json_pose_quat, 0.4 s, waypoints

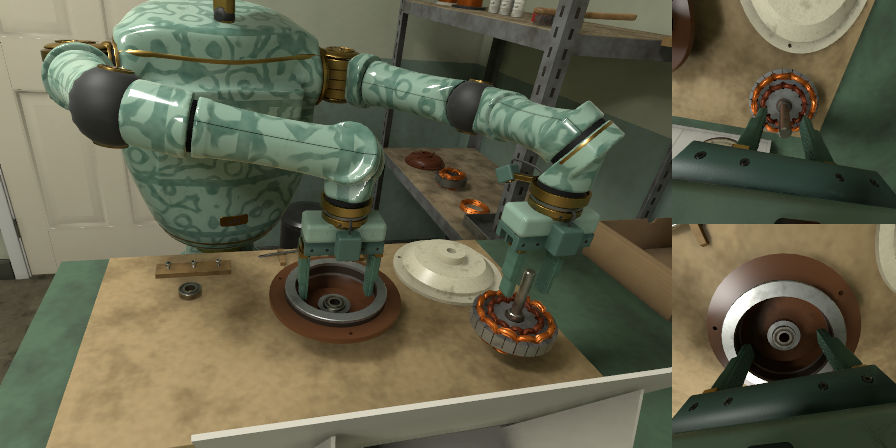R 519 67 61, 0 0 -100, 24 97 0, 88. L 661 287 117, -1 1 -100, 21 98 1, 46. Base. Camera 997 -196 471, -77 41 -48, 42 90 9
{"right": {"position": [0.519, 0.067, 0.061], "rotation": [0.000, 0.120, 0.993, -0.002], "gripper": 0.088}, "left": {"position": [0.661, 0.287, 0.117], "rotation": [0.004, -0.106, -0.994, -0.006], "gripper": 0.046}, "base": [0.000, 0.000, 0.000]}

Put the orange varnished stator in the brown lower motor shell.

{"left": {"position": [0.661, 0.288, 0.107], "rotation": [0.005, -0.106, -0.994, -0.001], "gripper": 0.013}}
